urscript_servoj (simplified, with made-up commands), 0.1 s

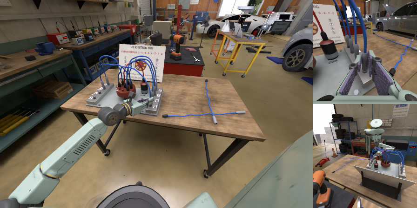R joints -63 75 86 130 88 27 11, 675 -233 953, 33 -91 -24, -94 -34 0, 16. Torso joints 612. Base. Head -29 41. Camera 228 -40 1350, 66 -36 -66, -48 -88 0
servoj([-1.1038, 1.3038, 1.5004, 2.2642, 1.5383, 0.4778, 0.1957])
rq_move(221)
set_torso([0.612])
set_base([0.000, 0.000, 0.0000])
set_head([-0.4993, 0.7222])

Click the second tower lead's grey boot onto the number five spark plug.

servoj([-1.1031, 1.3006, 1.5014, 2.2631, 1.5403, 0.4783, 0.1978])
rq_move(255)
set_head([-0.4983, 0.7224])
